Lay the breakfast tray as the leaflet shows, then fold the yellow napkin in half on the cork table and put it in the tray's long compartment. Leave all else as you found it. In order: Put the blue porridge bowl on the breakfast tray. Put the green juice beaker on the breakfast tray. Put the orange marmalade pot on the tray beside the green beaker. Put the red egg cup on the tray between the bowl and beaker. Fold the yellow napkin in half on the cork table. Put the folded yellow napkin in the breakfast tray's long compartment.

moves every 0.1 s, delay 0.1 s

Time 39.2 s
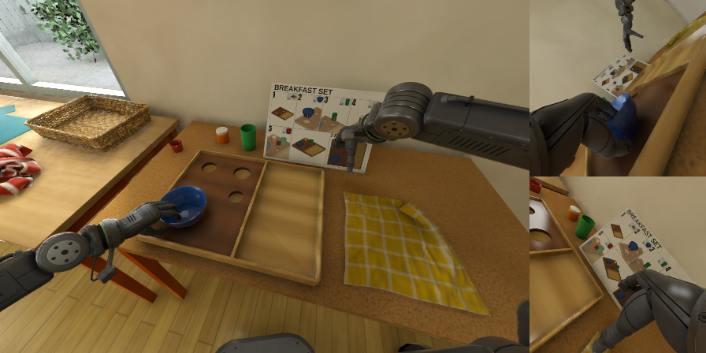C546 R550578350500600500489500599081t513490603i518589604m503590605r489590602l476588586e614535281 L435608317532586540440551438036t513485605i517437606m503436606r490436602l477434592e372566222

L490466491493490502500t500518500i500483500m500483500r500485500l500485496
L494469503490485503500t500516499i500484499m500484499r500487500l499488495e495470506
L498475517489482503500r500490500
L499480529489480503500r500493500
L500484535489479503500i500499500
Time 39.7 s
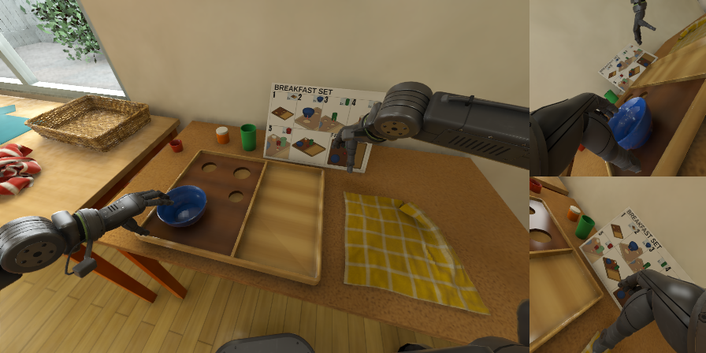C546 R550577350500600500489500599081t513490603i518589604m503590605r489590602l476588586e614535282 L432596318523592533450540424080t513507604i517414605m503414605r489415602l476415587e369551227

L501486537489479503500
L503486537489480503500
L503487537489480502500
L503488537489480503500
L503488536489480503500
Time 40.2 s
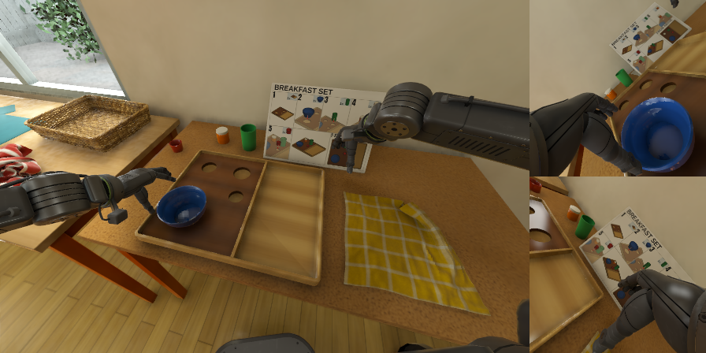C546 R550578350500600500489500599081t513490603i518589604m503590605r489590602l476588586e614535281 L432591333511597522473524407081t513508604i517413605m503413605r489413602l476414587e375528249

L503488536489480503500
L502488536489480503500
L502489536489480503500e535476543
L502490534489482503500e533484539
L502492530491485503500
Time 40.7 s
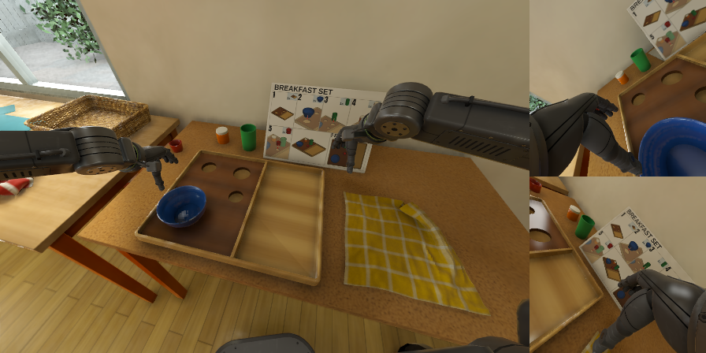C546 R550578349500600500489500599081t513490603i518589604m503590605r489590602l476588586e614535281 L432587347502600507500507400081t513508604i517413605m503413605r489413602l476414587e388516267

L501495521493489502500
L501497511
hold
hold
hold
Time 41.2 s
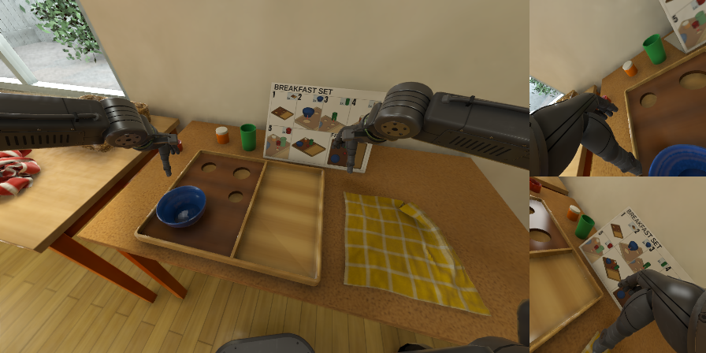C546 R550577349500600500489500599081t513490603i518589604m503590605r489590602l476588586e614535281 L433586354500600499512499401081t513508604i517413605m503413605r489413602l476414587e394514273

hold
L500499499
hold
L499499499
hold
L499499499
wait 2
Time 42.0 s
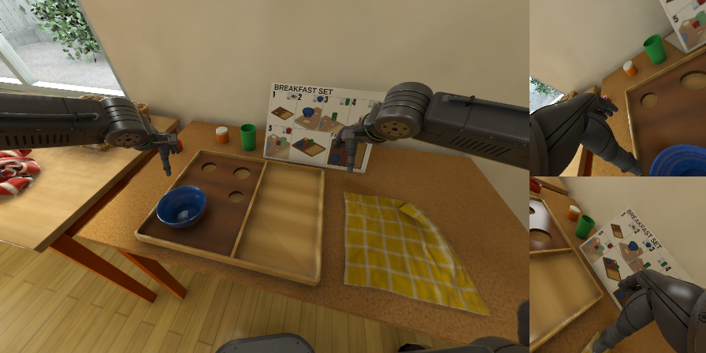C546 R550577349500600500489500599081t513490603i518589604m503590605r489590602l476588586e614535281 L432585354500600500512500401081t513508604i517413605m503413605r489413602l476414587e394514273

B501501498
B505504489
B512509473
B520515456
B527520442
B532523434
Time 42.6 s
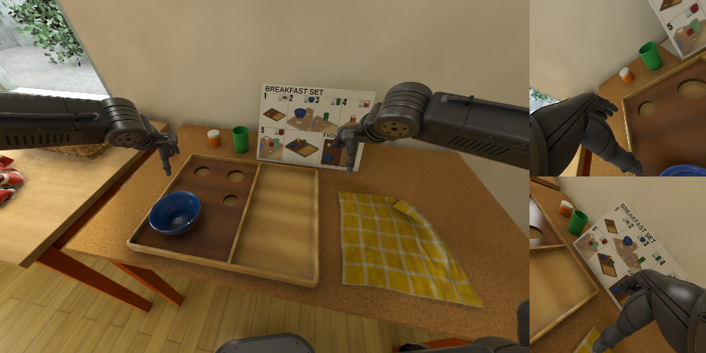C546 R550577350500600500489500599081t513490603i518589604m503590605r489590602l476588586e614535281 L432585355500600500512500401081t513508604i517413605m503413605r489413602l476414587e393515278

B533523432
B530521436
B525518446
B518513460
B510507478
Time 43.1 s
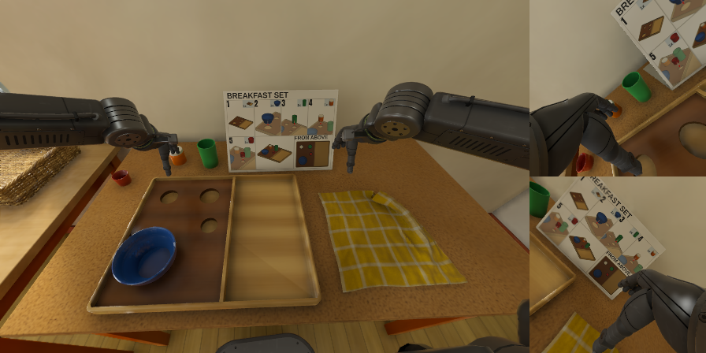C546 R550578349500600500489500599081t513490603i518589604m503590605r489590602l476588586e615535279 L433586354500600500512500401081t513508604i517413605m503413605r489413602l476414587e394514274

hold
hold
hold
hold
hold
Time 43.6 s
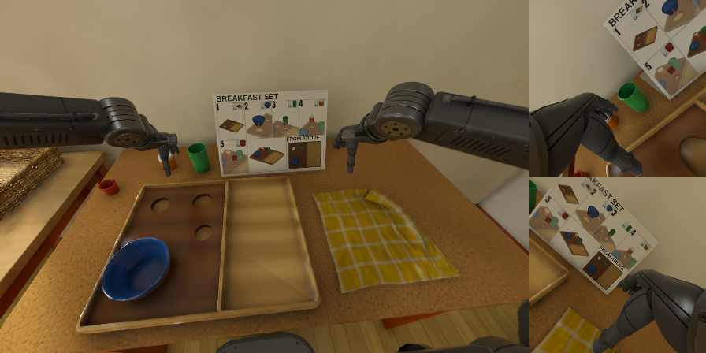C546 R550577349500600500489500599081t513490603i518589604m503590605r489590602l476588586e614535281 L432585354500600500512500401081t513508604i517413605m503413605r489413602l476414587e393514273

hold
hold
hold
L499499499
L494497499501498499500
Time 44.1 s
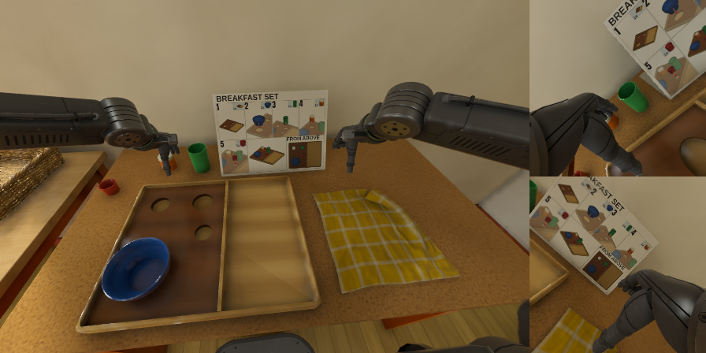C546 R550577349500600500489500599081t513490603i518589604m503590605r489590602l476588586e614535281 L432585354500600500512500401081t513508604i517413605m503413605r489413602l476414587e393514273

L485492499502496497500
L474486499505492494500e488498483
L462481498507489491500e482498474
L452477495509486488500e478499466
L444474492510483485500e473504458
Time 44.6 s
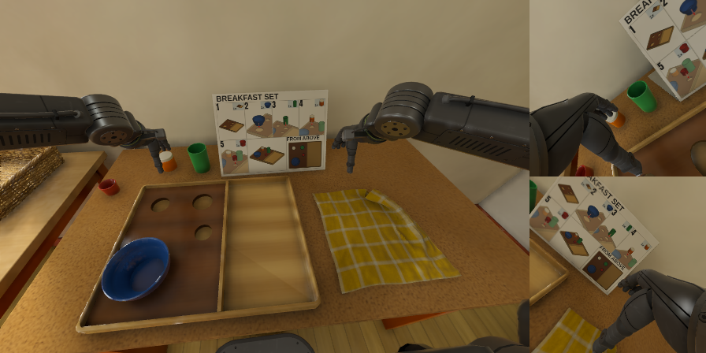C546 R550577349500600500489500599081t513490603i518589604m503590605r489590602l476588586e614535281 L424581354507600505521504402081t513508604i517413605m503413605r489413602l476414587e388514265

L438472488512481481500e470510450
L436473484514480477500e468519445
L437477480517479472500e468529441
L443482478519480467500e470541440
L453489479520481461500e474554444
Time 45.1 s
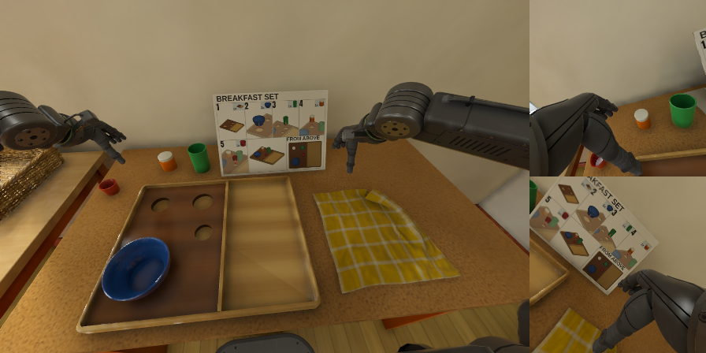C546 R550578349500600500489500599081t513490603i518589604m503590605r489590602l476588586e614535281 L399570350532590529549511413081t513508604i517413605m503413605r489413602l476414587e375523242

L466495482521484457500e479569450
L477505488520486456500e487578463
Re499498501 L481521495513488463500e494578479
L480541501503490474500
L483558507492494486500e505561511
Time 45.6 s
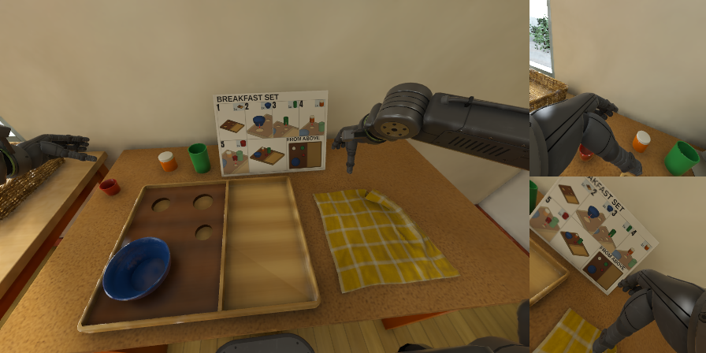C546 R550578350500600500489500599081t513490603i518589604m503590605r489590602l476588586e615535281 L387570345563550559570497428081t513508604i517413605m503413605r489413602l476414587e370552228

L490563513486499496500e507549524
L498556518484504504500e509539534
L502541523485508511500e509525540
L504525526486511516500e510515544
L505513527488512519500e509502546
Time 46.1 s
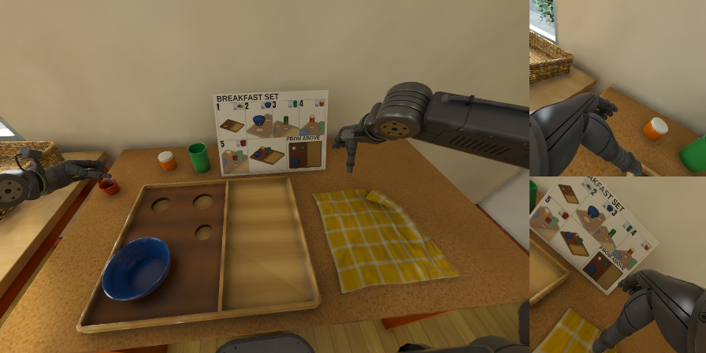C546 R550577350500600500489500599081t513490603i518589604m503590605r489590602l476588586e614534281 L383593351565559548569483429081t513508604i517413605m503413605r489413602l476414587e373567240

L509504529489514521500e511496549
L518501533489518522500e515492554
L537500540489523524500e523491564
L560497547490528524500e532486573
L580490549492530524500e540479575
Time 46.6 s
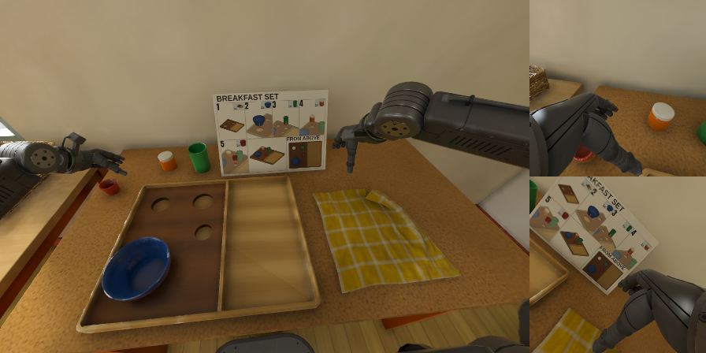C546 R550577350500600500489500599081t513490603i518589604m503590605r489590602l476588586e615534281 L390597364552583521553488416081t513508604i517413605m503413605r489413602l476414587e380565263

L590481544494528523500e544471570
L591473536497525523500e545465561
L582469527499520522500e543461550
L569467520500517522500e540459540
L555468515501513520500e537460530
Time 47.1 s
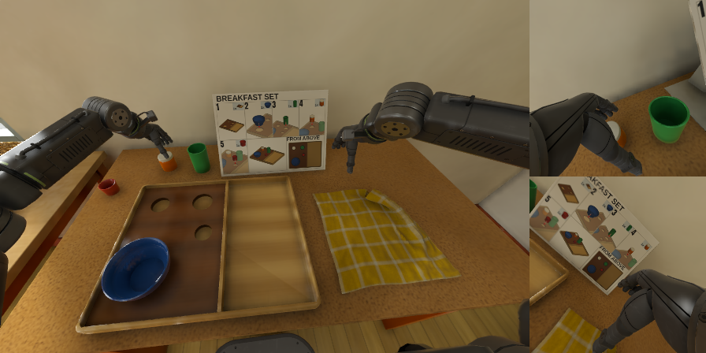C546 R550577349500600500489500599081t513490603i518589604m503590605r489590602l476588586e614534280 L423589380526596500523493403081t513508604i517413605m503413605r489413602l476414587e396551287

Re499502502 L543471511502510518500e533464523
L532475508502508515500e528471517
L522480505502505512500e522478512
L514485503502504509500e516484508
hold
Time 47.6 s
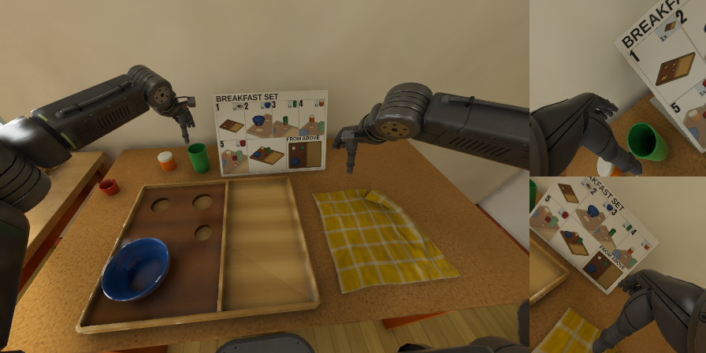C546 R550578349500600500489500599081t513490603i518589604m503590605r489590602l476588586e614535281 L438579385503600499511499401081t513508604i517413605m503413605r489413602l476414587e407539294

hold
L500498499500500500500
hold
hold
L500501498
L500513498
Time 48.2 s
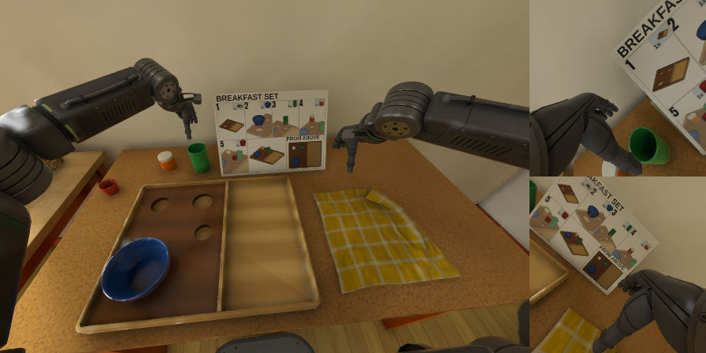C546 R550577349500600500489500599081t513490603i518589604m503590605r489590602l476588586e614535281 L439578385500600500510500400081t513508604i517413605m503413605r489413602l476414587e408538294

L500525498
L499533498
L499533499
L499523499
hold
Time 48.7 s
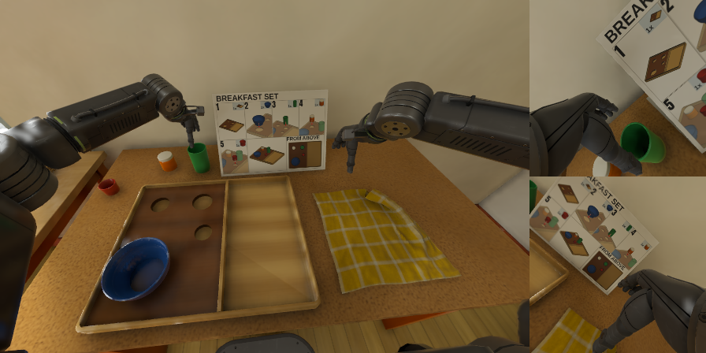C546 R550577349500600500489500599081t513490603i518589604m503590605r489590602l476588586e614535281 L439588385500600500510500400081t513508604i517413605m503413605r489413602l476414587e407543294

L500503498
hold
hold
hold
L500507499t500493500i500505500m501506500r500505500l500501501
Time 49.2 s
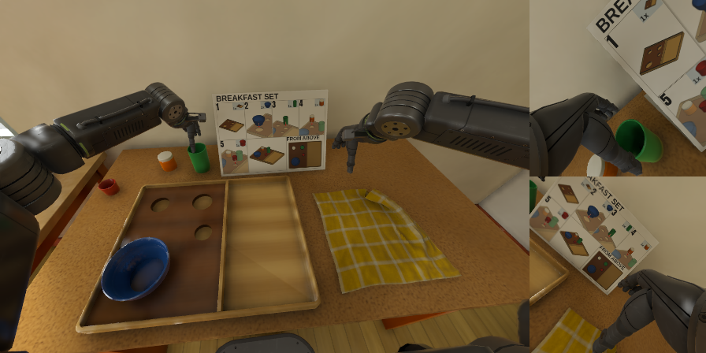C546 R550577349500600500489500599081t513490603i518589604m503590605r489590602l476588586e614535281 L440590385500600500510500400081t513508604i517413605m503413605r489413602l476414587e407544294

L500516498
L500524498t500494500i500505500m500506500r500505500
L500527498t500494500i500505500m500506500r500505500l501503501
L499524498t500493500i500506500m500506500r500505500l501504502
L500519499t500494500i500505500m500506500r500505500l500502501
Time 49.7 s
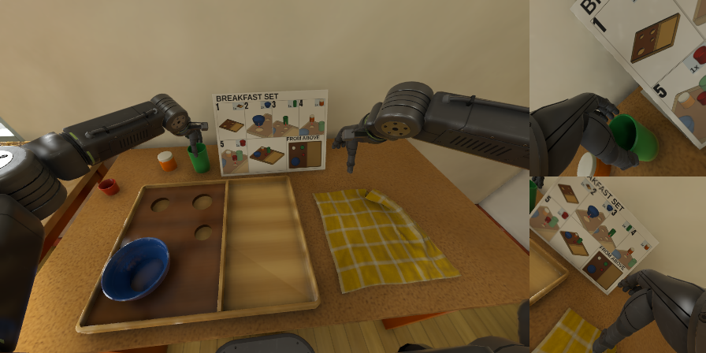C546 R550577349500600500489500599081t513490603i518589604m503590605r489590602l476588586e614535281 L440598385500600500510500400062t513497604i517422605m503423605r490421602l477417588e407548294

L500511499t500494500i500505500m500505500r500505500
Lt500499500i500505500m500500501r500505500l500503501
Lt500498500i500501500r500505500l500505502
Lt500492500i500502500m500502500r500505500l500509502
Lt500486500i500506501m500504500l500506501
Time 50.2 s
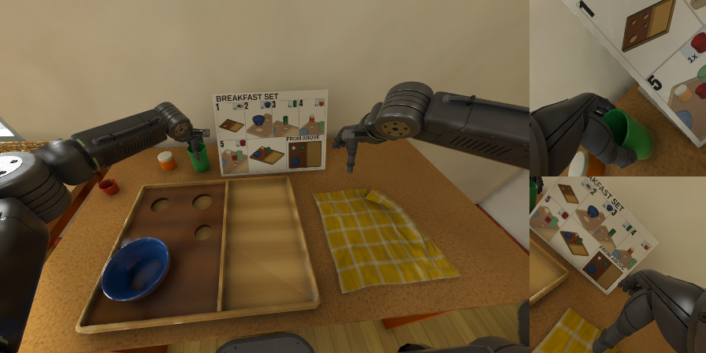C546 R550577349500600500489500599081t513490603i518589604m503590605r489590602l476588586e614535281 L440601385500600500510500400058t513495604i517425605m503424605r490429602l477426592e407550294

Lt501482499i500508500m500505499l500503500
Lt501484499i500508500r500502500l499500499
Lt501484499i500509500m500506500l499499499
Lm500506500l499498498
Lt500484499
L499490499e501493501
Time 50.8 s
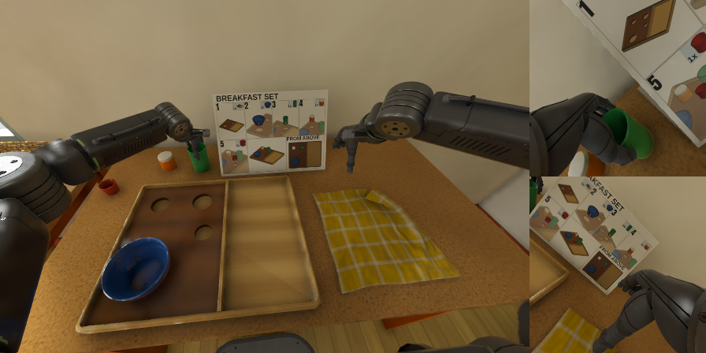C546 R550577349500600500489500599081t513490603i518589604m503590605r489590602l476588586e614535281 L440601385500600500510500400056t513494604i518426605m503425605r489429602l478431593e407550294

Re499498501 L499473499e500485500
L501459490e493478495
L506455474e484477489
L510463456e474479481
L514476442
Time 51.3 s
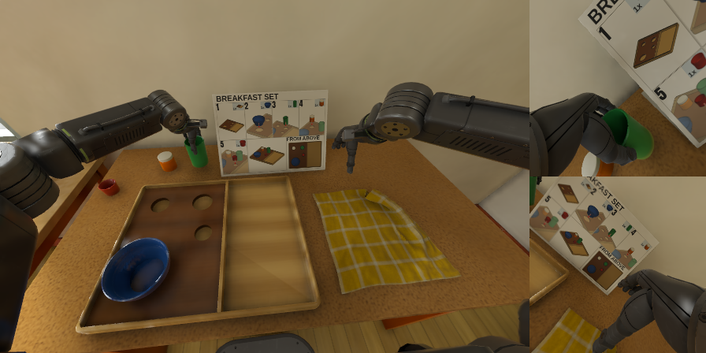C546 R550578349500600500489500599081t513490603i518589604m503590605r489590602l476588586e614535280 L441590381500600500510500400056t513494604i518426605m503425605r489429602l477429591e402542291

L516487433
L517493428
L517498428e475490475
L517504429e481485478
L514515441e488484484
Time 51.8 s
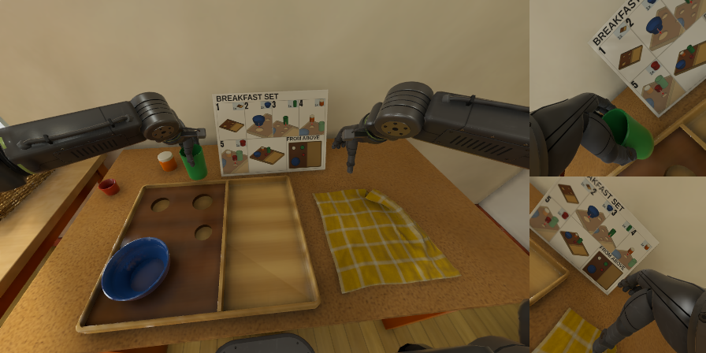C546 R550577349500600500489500599081t513490603i518589604m503590605r489590602l476588586e614534281 L448585354500600501510501400056t513494604i518426605m503425605r489429602l477429591e391538280

L509527460e494493492
L504530479
L502521491
hold
hold
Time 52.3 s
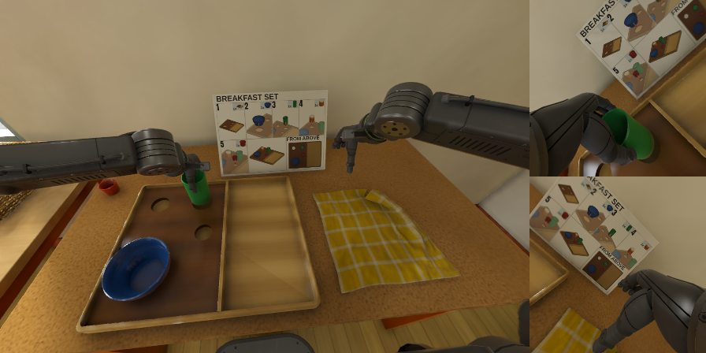C546 R550578349500600500489500599081t513490603i518589604m503590605r489590602l476588586e614534281 L451594342500600500510500400056t513494604i518426605m503425605r489429602l477429591e389537278

hold
hold
L500500499
L500502498
L500503497
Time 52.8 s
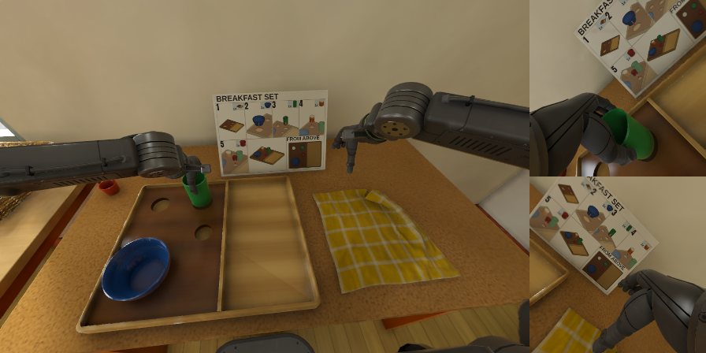C546 R550578349500600500489500599081t513490603i518589604m503590605r489590602l476588586e614534281 L451595341500600500510500400056t513494604i518426605m503425605r489429602l477429591e389537278

L500505497
L500506497
L499507498
L500507498
L499507499
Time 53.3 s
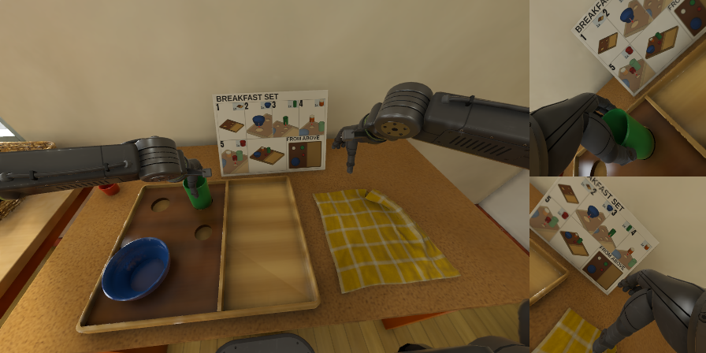C546 R550578349500600500489500599081t513490603i518589604m503590605r489590602l476588586e614534281 L451597341500600500510500400056t513494604i518426605m503425605r489429602l477429591e389538278

L500506499
L500506499
L500506499
hold
hold
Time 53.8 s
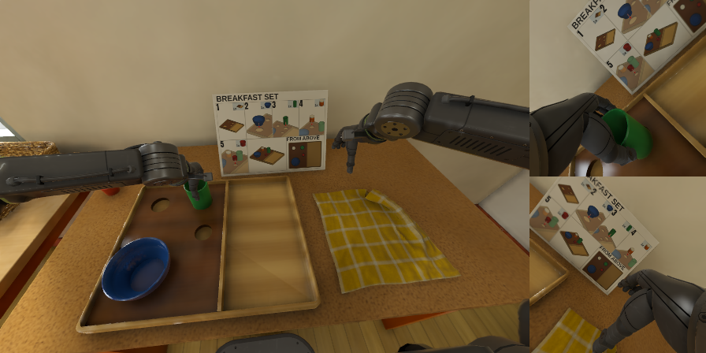C546 R550577349500600500489500599081t513490603i518589604m503590605r489590602l476588586e614534281 L451600341500600500510500400056t513494604i518426605m503425605r489429602l477429591e389540279

hold
Lt499486499i499507500m501505500r501502500
L500501499t500494500i500503500m500502500r500501500
Lt500501500i500499500m500499500r500499500
Lt500501500l500499500
L499500499t500501500i500498500m500498500r500498500l500497500
Lt500502500i500498500m500497500r500497500l500497500
Lt500505500i500495500m500495500r500494500l500496500
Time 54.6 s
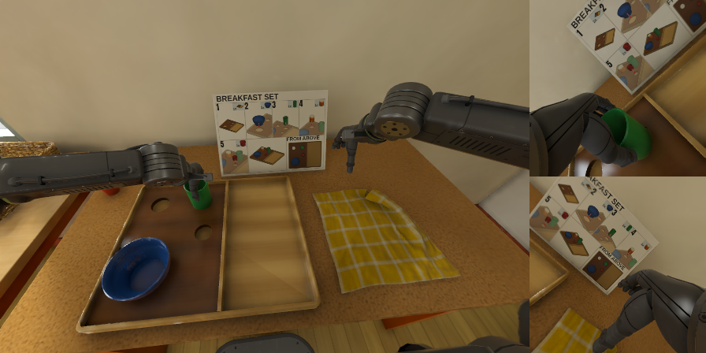C546 R550578349500600500489500599081t513490603i518589604m503590605r489590602l476588586e614534281 L451600341500600500510500400060t513496604i518424605m503423605r489428602l477427591e389540279

L500499499t500511500i500490500m500491500r500489500l500491497
Lt500510500i500494500m500492500r500490500l500491497
Li500496500m500496500r500492500l500492497
hold
L500491499t500498501i500501500r500501500l499500500
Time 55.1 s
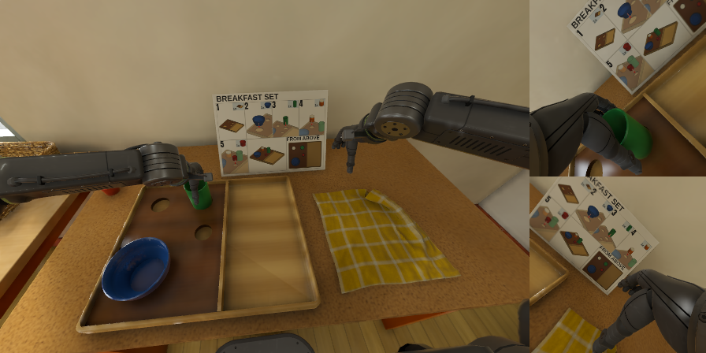C546 R550578349500600500489500599081t513490603i518589604m503590605r489590602l476588586e614534281 L451600341500600500510500400081t513507604i518415605m503414606r489415603l477416588e389540279

L500477499t500493502i500504501m500501500l500501500
L494466505t500498500i500500499r500501500e499483495
L484464516t500499500i500499500r500501500
L472472528t500495501i500503501m500502500
L463484538t500501500i500501500m500499500l499497499
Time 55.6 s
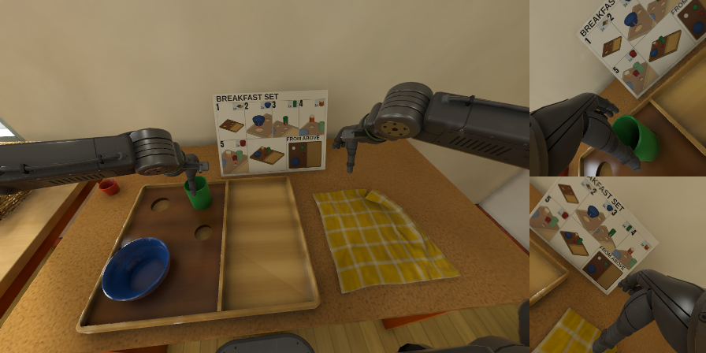C546 R550577349500600500489500599081t513490603i518589604m503590605r489590602l476588586e614534281 L448590344500600500510500400077t513504605i518415606m503415606r489416602l478420590e388535277

L457493544t500498501i500504501m500501500
L455499546t500493501i500505500m500503500
L455502547t500488502i500507501m500504500e505505507
L455505546t500489501m500503500
L455507546t500509498i500494499m500499500
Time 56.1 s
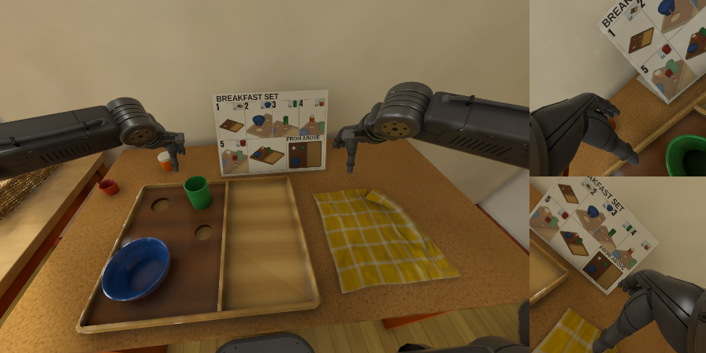C546 R550577349500600500489500599081t513490603i518589604m503590605r489590602l476588586e614534281 L431588362501600499509499400060t513494607i518424607m503418606r489417602l477417588e389537278

L455509546t500510498i500495499m501500500
L456512546t500503500i500499500m500502500
L457514545t500504499i500498499m500500499
L464519538t500504499i500497499m500499500
L475525525m500498500
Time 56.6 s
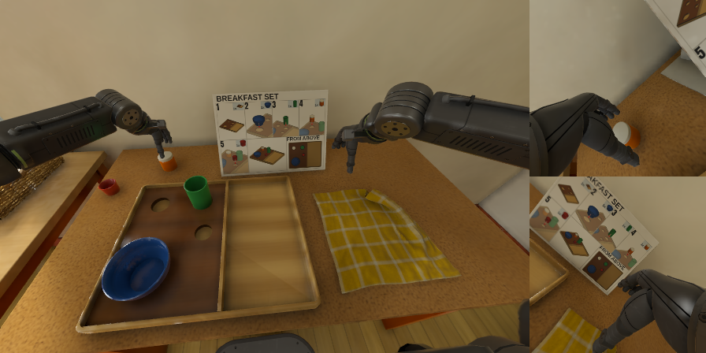C546 R550577349500600500489500599081t513490603i518589604m503590605r489590602l476588586e614534281 L413592381501600499509499400069t513500606i518420606m503419605r489417602l477417588e396543286

L486525513
L494517504
hold
L500502499
hold
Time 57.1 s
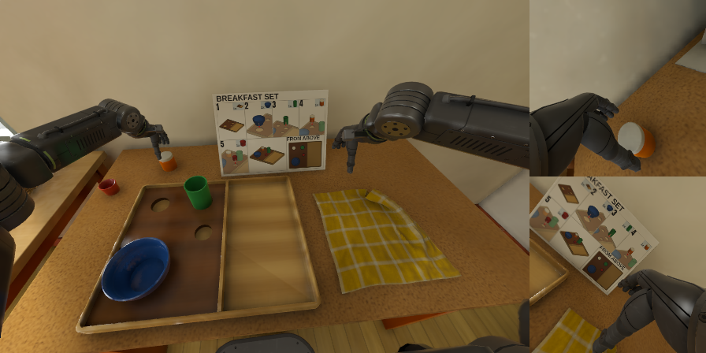C546 R550577349500600500489500599081t513490603i518589604m503590605r489590602l476588586e614534280 L408599386500600500510500400074t512504605i518417605m503417605r489417602l477417588e399547289

hold
hold
hold
L500507499t500496500i500505500m500505500r500504500l500504502
L500515498e503505503
L501523498i500505500m500505500r500504500l500504502
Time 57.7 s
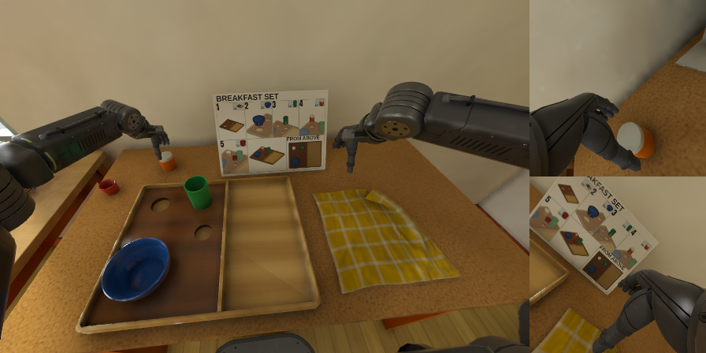C546 R550577349500600500489500599081t513490603i518589604m503590605r489590602l476588586e614534281 L408600386500600500510500400070t513502605i518420605m503420605r489419602l477419589e399548289

L501525498t500497500i500505500m500505500r500504500l500504502
L500523499t500497500i500505500m500505500r500504500l500504502
L500518499i500505500m500505500r500504500l500504501
L500510499t500497500i500505500m500505500r500504500l500505501
Li500505500m500505500r500504500l500504500
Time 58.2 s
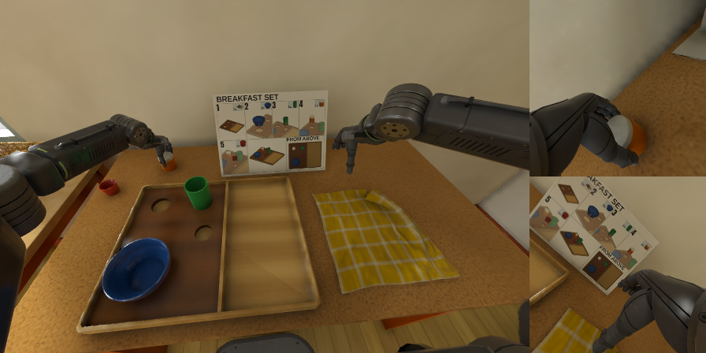C546 R550578349500600500489500599081t513490603i518589604m503590605r489590602l476588586e614535281 L408610386500600500510500400058t513498605i518428605m504427605r489425602l477427592e400552289

Lt500497500i500505500m500505500r500505500l499501499
Li500505500m500505500r500505500l499499499
Lt500497500i500505500m500500499r500505500l499498498
Li500505500m500498500r500505500
Lt500501500i500501500m500501500r500506500l500499498
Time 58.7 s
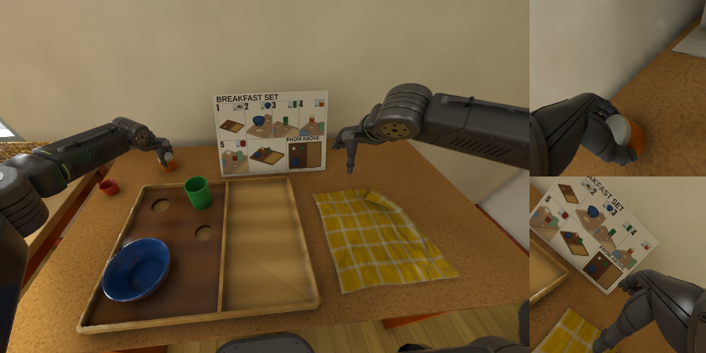C546 R550578349500600500489500599081t513490603i518589604m503590605r489590602l476588586e614535281 L408611386500600500510500400049t513495605i518435605m504432605r490432602l477431593e400552289

Lt500495500i500503500m500503500r500506500l500505499
Lt501488499i500505499m500505499l500507500
Lt501484499i500507499m500505499
L500491499t501486499
L500475499t500485498i500510498m500507499r500503500l500504500
